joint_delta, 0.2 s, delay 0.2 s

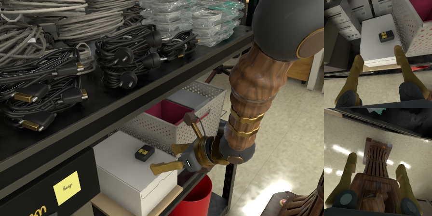R joints 126 4 78 95 124 80 -95, 359 61 453, 0 0 -100, 0 -100 0, 100. L joints 122 61 -6 117 -34 50 -29, 435 454 181, 83 7 -56, 8 -100 0, 79. Torso joints 258. Camera 89 895 662, 55 -67 -51, -78 -63 -1

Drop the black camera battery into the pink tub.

L419464584457531513513500
